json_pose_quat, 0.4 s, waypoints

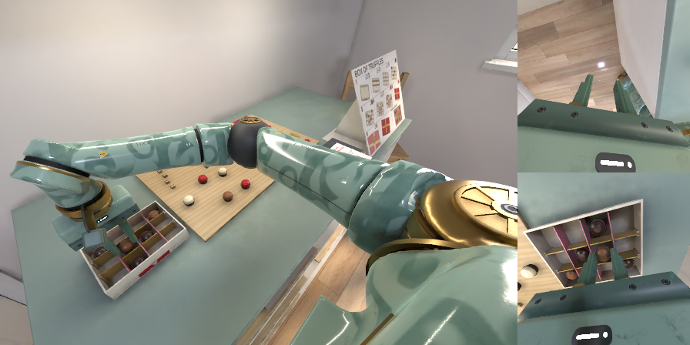R 547 -21 845, 1 0 -100, -8 100 0, 25. L 550 311 888, 0 -1 -100, -45 -89 1, 38. Base. Head -46 42. Camera 188 -61 1240, 51 -54 -67, -72 -69 0
{"right": {"position": [0.547, -0.021, 0.845], "rotation": [0.007, -0.039, 0.999, 0.002], "gripper": 0.025}, "left": {"position": [0.550, 0.311, 0.888], "rotation": [0.003, 0.973, -0.229, 0.001], "gripper": 0.038}, "base": [0.000, 0.000, 0.000], "head": [-0.810, 0.727]}

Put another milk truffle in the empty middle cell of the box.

{"right": {"position": [0.547, -0.021, 0.844], "gripper": 0.038}, "head": [-0.808, 0.727]}
